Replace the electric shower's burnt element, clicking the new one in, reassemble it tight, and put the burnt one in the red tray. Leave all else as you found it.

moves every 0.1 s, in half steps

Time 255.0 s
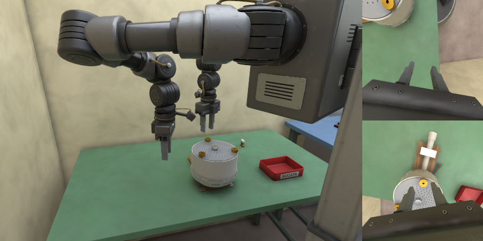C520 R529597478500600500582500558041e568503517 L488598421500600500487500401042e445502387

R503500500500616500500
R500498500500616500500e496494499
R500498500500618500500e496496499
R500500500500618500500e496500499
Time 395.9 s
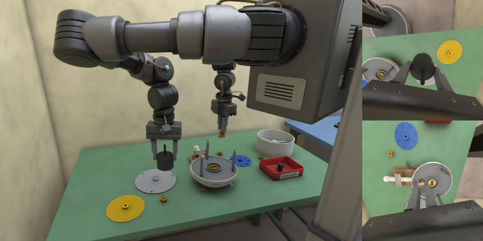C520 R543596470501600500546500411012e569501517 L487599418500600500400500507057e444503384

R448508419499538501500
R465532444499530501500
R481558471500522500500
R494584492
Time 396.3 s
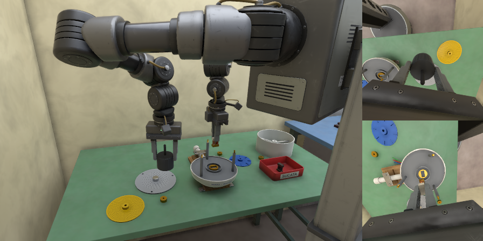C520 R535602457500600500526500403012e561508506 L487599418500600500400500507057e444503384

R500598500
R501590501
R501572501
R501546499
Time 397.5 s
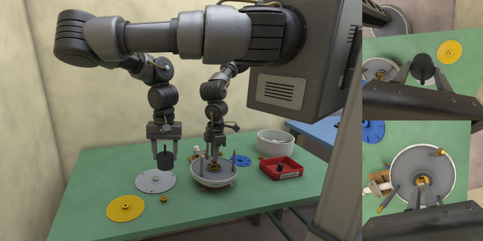C520 R535623457500600500524500403012e562524503 L487599418500600500400500507057e444503384

R500516500
R499510501
R500506500
hold
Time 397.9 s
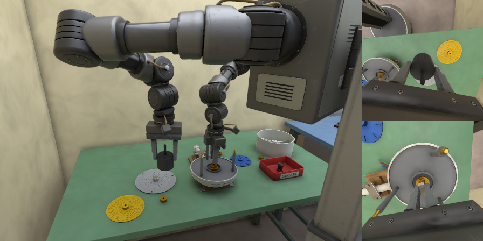C520 R535626457500600500524500403012e562526503 L487599418500600500400500507057e444503384

hold
R500500500
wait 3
R500508500
R500514500
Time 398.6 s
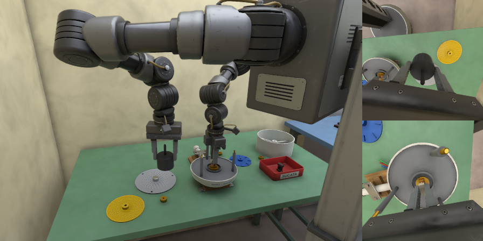C520 R535626457500600500524500403012e562527503 L487599418500600500400500507057e444503384

R501518499
R500520500e508524500
R500524500e510536496
R500528500500500500500e513538498
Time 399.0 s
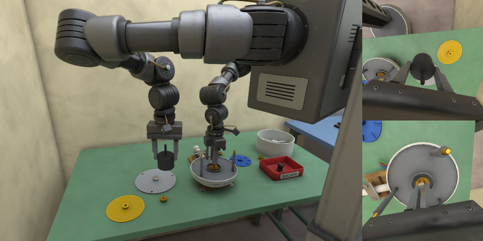C520 R535627457500600500524500403012e563529503 L487599418500600500400500507057e444503384

R500530500
hold
hold
R500518500
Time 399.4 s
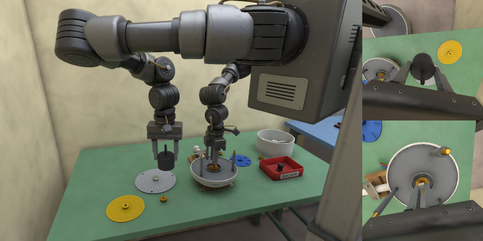C520 R535627457500600500524500403012e564530503 L487599418500600500400500507057e444503384

R500508500
R500502500
R501496499
hold
hold
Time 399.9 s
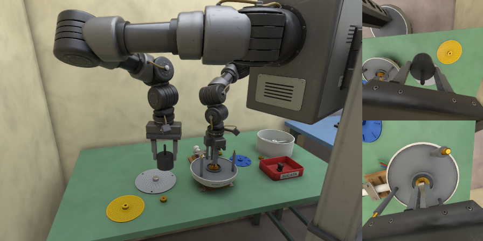C520 R535627457500600500524500403012e564530503 L487599418500600500400500507057e444503384

R500494500500500500519
hold
hold
R501492499
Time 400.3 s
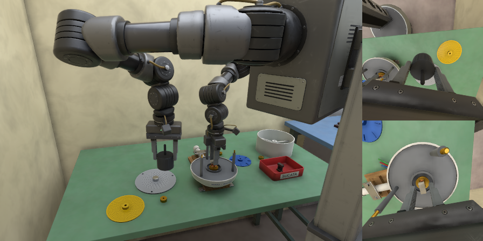C520 R535626457500600500524500403031e564530503 L487599418500600500400500507057e444503384

R503480500
R501456501
R500426500e490442513
R500408500500498500510e485410513
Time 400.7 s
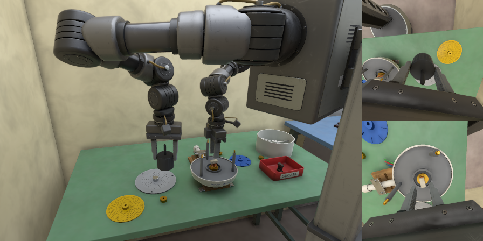C520 R535616457499600500524500403031e563524505 L487599418500600500400500507057e444503384

R507412504500490500500e487412510
R519430513499480499500e502428521 L504498501
R543458531499470499500e522460538 L520498514500504500500
R567480552499462499500e540476556 L539496532500506500500
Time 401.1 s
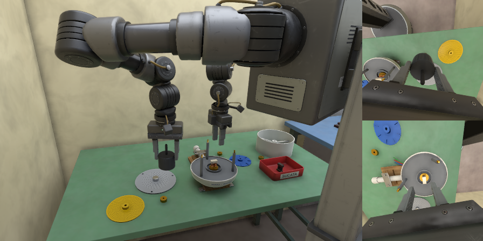C520 R540603461500600500539500408041e563510510 L489599419500600500400500509057e445503386

R584498568500460500500 L564494554500510500500
R593506574500458500500 L584492571500510500500
R594508572500458500500 L594492578500510500500
R593510571500458500500 L596494577500510500500e567496649
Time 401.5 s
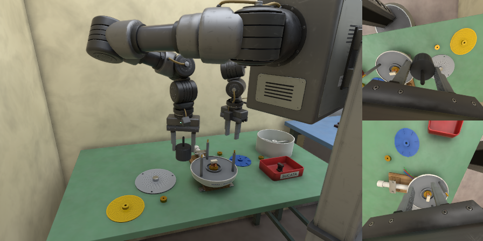C520 R558604475499600500563500423041e576508524 L505598433500600500401500515057e452503411

R591514570501458499500 L597496575500510500500
R591520567501458499500e591508564 L596498574500510500500
R591524567501458499500e600510561 L596500577500510500500
R593530568499458499500e611516553 L593506574500510500500
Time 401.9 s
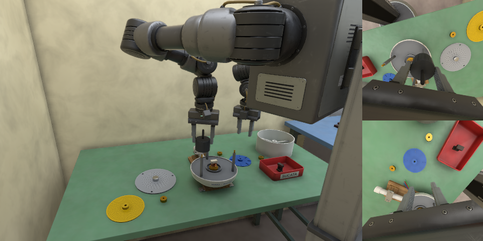C520 R576608489500600500583500444041e594510537 L524598448500600500402500522057e468503436

R590532568499458499500 L580508564501510499500
R588530570500456500500 L563506550501510499500
R588528567500456500500 L539504532501510499500
R587528566500458500500 L519502515500510500500
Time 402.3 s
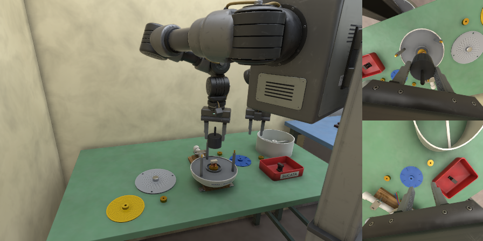C520 R594614502500600499596500470041e620514546 L535599457500600500404500528057e480505448

R587528565500458500500e654522514 L506500506
R590530568501456501500e657518502 L501500501
R593530568501456501500e647510490
R591530570503456500500
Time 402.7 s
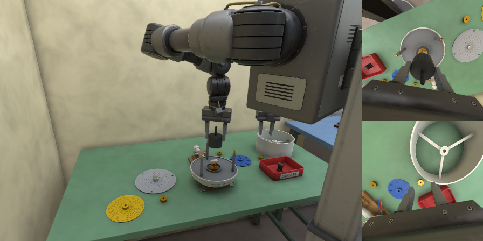C520 R612620516500600500600500499041e650517547 L536599458500600500405500530057e481505448

R588528567501458499500
R583528564500456500500e613502470
R571524553500456500500e593504471
R554518542500456500500
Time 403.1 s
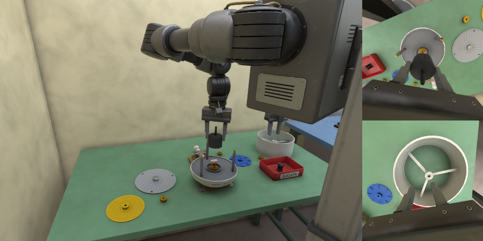C520 R627625528500600500596500528041e672517542 L536599457500600500405500530057e481505448

R534510528500456500500
R517504514500460500500
R506502506500474500500
hold
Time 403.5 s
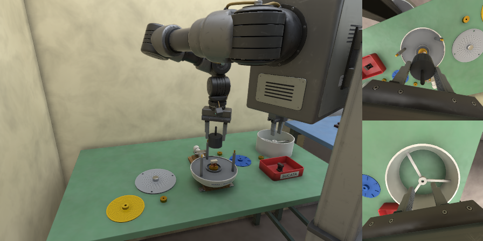C520 R631627531500600500587500549041e677516540 L535599458500600500405500530057e481505448

hold
hold
R501520499 L500518500
R501542499 L499540499
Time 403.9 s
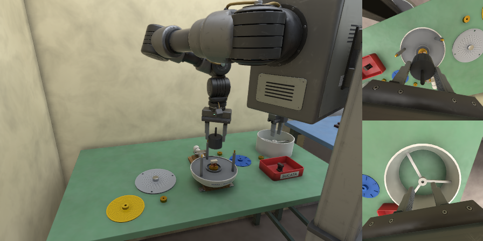C520 R631629531500600500587500549041e676517540 L536601457500600500405500530057e481506448

R501552499 L499568499
R499546501 L499584499
R497532500 L500586500
R500520500 L500580497e508562491
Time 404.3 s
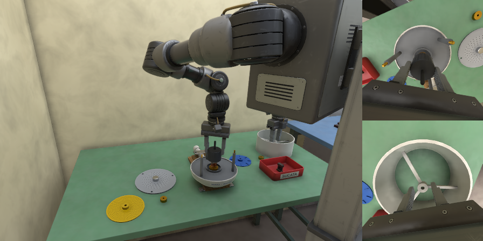C520 R631637531500600499587500549041e673522541 L535617458500600499405500530057e482519447

R501510499 L500558497e508542494
R501504499501500501460 L501538499
R499502499501500501460 L501522501
R500502500500500500462 L500514500
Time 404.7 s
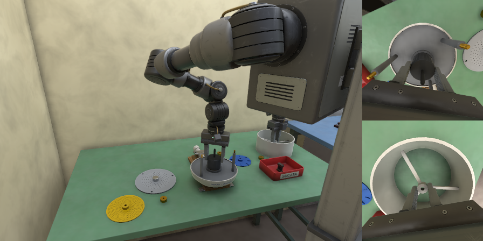C520 R631638531500600500587500549025e673523540 L535625457500600500405500530057e483526446

R500502500 L500508500
L500504500500508500500
L500502500500544500500
L500502500500586500500
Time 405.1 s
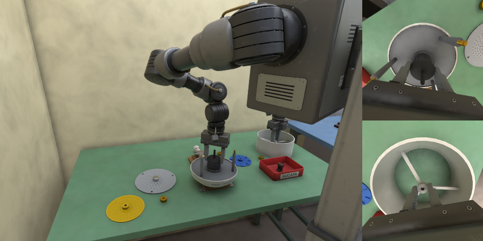C520 R631638531500600500587500549025e673523540 L535625457500600500412500547057e484526446

L500502500500612500500e507478513
L500502500500618500500
L500502500500618500500e510474515
L500502500500618500500
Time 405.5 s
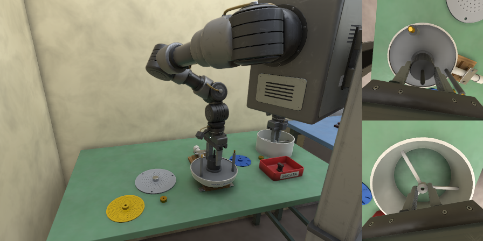C520 R631638531500600500587500549025e673523540 L535625457500600500471500596057e485522448

L501502499500618500500e503490506
L501502499500620500500
L501502499500618500500
L501502499500618500500e497506497
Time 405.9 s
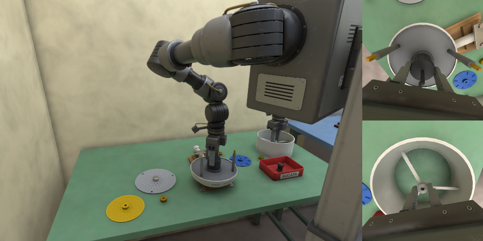C520 R631638531500600500587500549025e673523540 L535625457500600500549500587057e487519450

L501502499500618500500
L501502499500616500500e499504499
L501502499500618500500e497504497
L501502499500618500500
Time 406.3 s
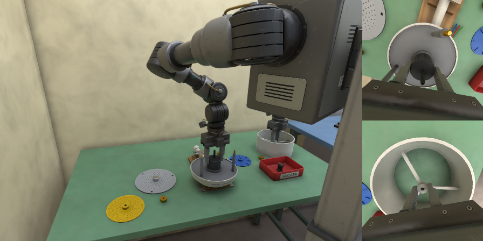C520 R631638531500600500587500549025e673523540 L535625457500600500597500525057e486520450

L501502499500618500500e499504499
L500502497500616500500e499502499
L500502497500616500500
L500502497500618500500e497504497
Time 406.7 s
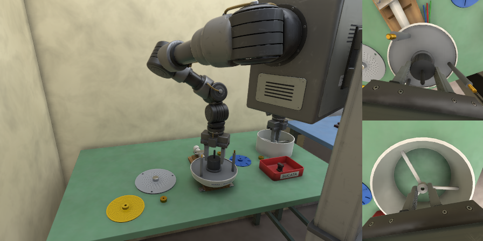C520 R631638531500600500587500549025e673523540 L535625457500600500586500449057e486520450

L500502497500618500500
L499502499500618500500e503504500
L499502499500618500500e500506497
L499502499500618500500
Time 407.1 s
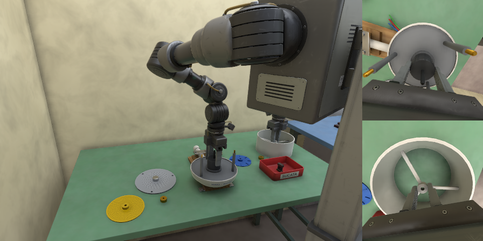C520 R631638531500600500587500549025e673523540 L536626457500600500522500403057e486520450

L499502499500616500500e501506499
L499502499500616500500e499504499
L499502499500616500500
L499502499500610500500
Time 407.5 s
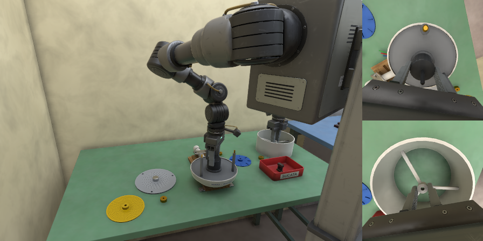C520 R631638531500600500587500549025e673523540 L536626457500600500446500416057e486520450

L500502500500574500500
hold
hold
hold
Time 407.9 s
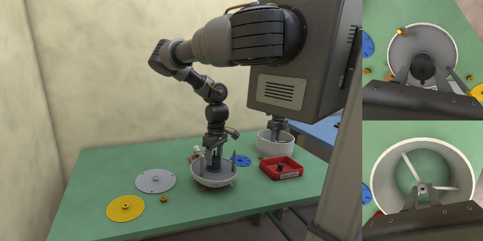C520 R631638531500600500587500549025e673523540 L536626457500600500428500430057e487518451

R500488500 L500502500500454500511
R494470497500496500500 L500500500500406500500
R479448485500490500500 L500502500500378500500
R460432469500486500500e476472513 L500502500500376500500
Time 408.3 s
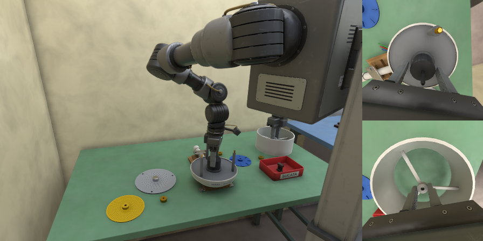C520 R629632529500600500585500552025e674521541 L536626457500600499480500402068e486521449

R440428455500482500500e451472522 L499500499500376500500
R429432447500480500500 L499498499500378500500
R426438441500480500500 L497500500500378500500
R423438441500482500500 L500500500500378500500
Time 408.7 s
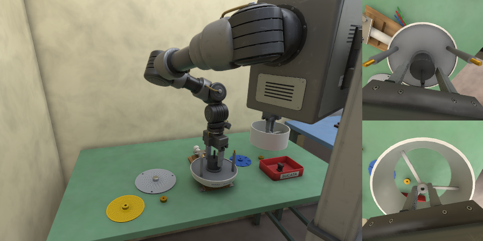C520 R615618518500600500578500563025e662516545 L535626457501600499559499420068e483526446

R423436441500480500500 L500500500500378500500
R422436440500480500500e373470516 L500500500500378500500e497520489
R424438440499480499500e367462507 L500500500500378500500
R424438440499482499500 L500500500499378501500
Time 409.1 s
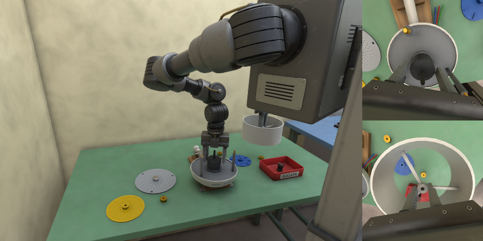C520 R600606507500600500569500573025e638511549 L536626457501600500600499490068e482531443

R426440441500482500500 L501500499500378500500e500506497
R427440443500480500500 L501500499500376500500e501498501
R440450453500480500500 L500500500500378500500
R454462464500480500500 L499500499499378501500e501500501
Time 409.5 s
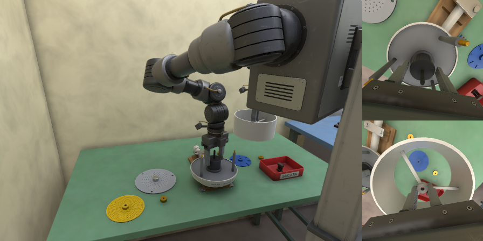C520 R587595497500600500559500581025e614502545 L535626457501600500574499567068e482532442

R473476479500480500500 L500500500499378501500e503498503
R484486487499482501500 L503498500500378500500
R496494496499490501500 L503500500500376500500e501494504
R499498499500496500500 L500500500500392500460
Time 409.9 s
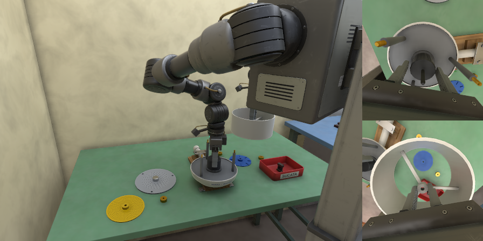C520 R584593494500600500550500587025e609500544 L536626457500600500500500600068e482532442

L500500500500470500460
L499500499500556500460e504482510
L499500499500610500460
L500500500501622501490
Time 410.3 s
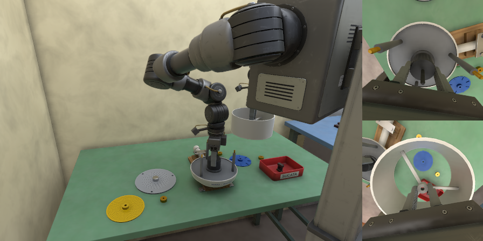C520 R584593494500600500550500587025e608500544 L536626457501600500535500594056e483529444

L500500500501624501490
L500500500500624500490
L499500501500624500500e512474517
L500500500500622500500
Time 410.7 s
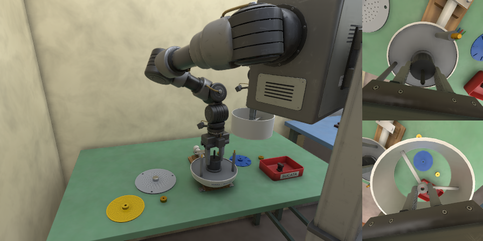C520 R584593494500600500550500587025e608500544 L536626457500600500593500536056e484525447

L500500500500622500500
L501500501500622500500e514474517
L501500501500622500500e507486510
L501500501500624500500
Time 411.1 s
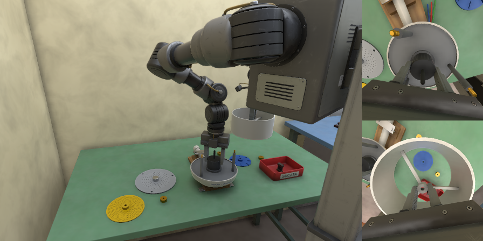C520 R584593494500600500550500587025e608500544 L535626457500600499589500455056e486521450

L501500501500622500500e503498503
L501500501500622500500e497504497
L501500501500622500500
L503500500500622500500e500502500
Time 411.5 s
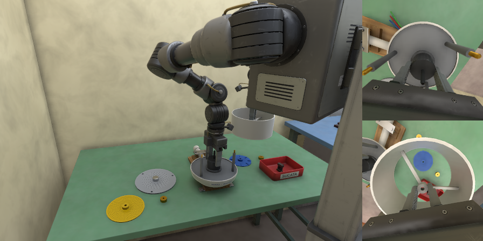C520 R584593494500600500550500587025e608500544 L535626457500600500527500404056e487520450

L503500500500622500500e500502500
L503500500500620500500
L503500500500624500500
L503500500500616500500
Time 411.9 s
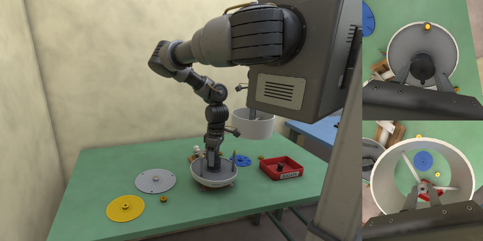C520 R584593494500600500550500587025e608500544 L535626457499600500447500415056e488519451

L501500499500578500500
hold
L501500499
hold
hold
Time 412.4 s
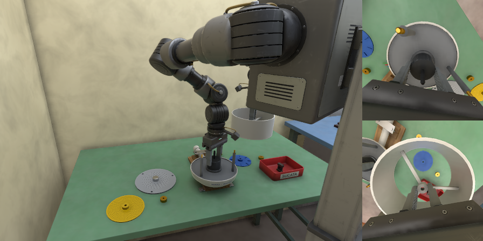C520 R584593495500600500550500587025e608500544 L535626458499600500429500430056e489517452

L501500499500454500512
L501500499500408500500
L501500499500380500500
L499500499500376500500
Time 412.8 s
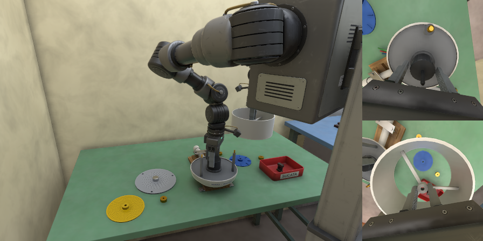C520 R584593495500600500550500587025e608500544 L536626457500600500470500405068e487521450

L499500499500376500500e489522486
L499500501500376500500
L501500501500378500500
L500500500500378500500
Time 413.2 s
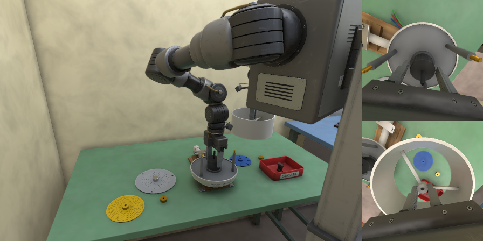C520 R584593494500600500550500587025e608500544 L536626458500600499551499414068e484525447

L499500499500378500500
L500500500500378500500
L501500499500378500500e494518489
L501498499501380501500
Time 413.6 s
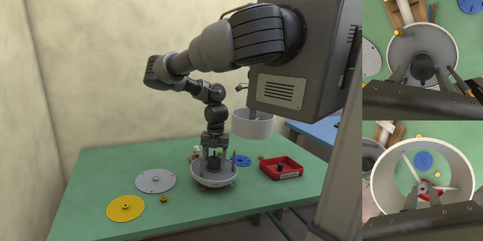C520 R584593494500600500550500587025e608500544 L535626457501600500598499480068e482530443

L501498499499378501500
L501500499500378500500e498518490
L499500501500378500500e500500500
L500500500500378500500
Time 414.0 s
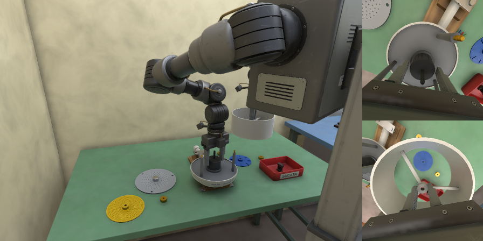C520 R584593494500600500550500587025e608500544 L536626457501600500581500559068e482533442

L500500500500378500500e501494504
L500500500500378500500e501494504
L500498500500378500500
L500500500500392500460e501504499
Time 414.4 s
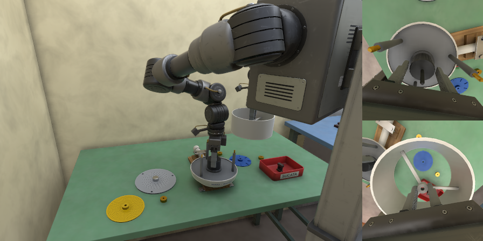C520 R584593495500600500550500587025e608500544 L536626458500600500510500599068e482533442

L499500499500470500460
L500500500500554500460
L501500499500604500460e507476515
L500500500500618500490
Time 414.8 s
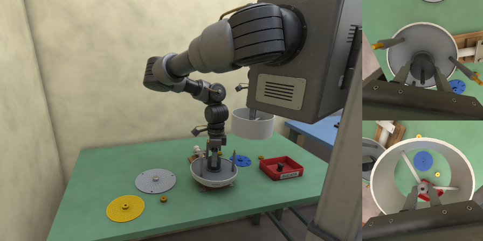C520 R584593494500600500550500587025e608500544 L535626457501600500524499597056e482530443

L500500500500620500490
L500500500500620500490
L500500500500618500500
L500500500500618500500e513472518
